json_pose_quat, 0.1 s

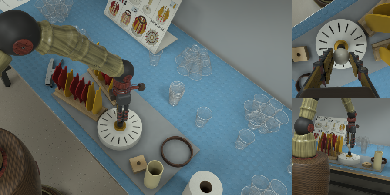R 591 35 994, -1 0 -100, 14 99 0, 41. Base. Camera 293 -598 2096, 32 49 -81, 90 -44 9
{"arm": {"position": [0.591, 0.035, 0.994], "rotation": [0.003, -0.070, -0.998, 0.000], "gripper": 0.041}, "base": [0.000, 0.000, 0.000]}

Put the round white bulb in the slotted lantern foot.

{"arm": {"position": [0.592, 0.036, 0.993], "gripper": 0.038}}
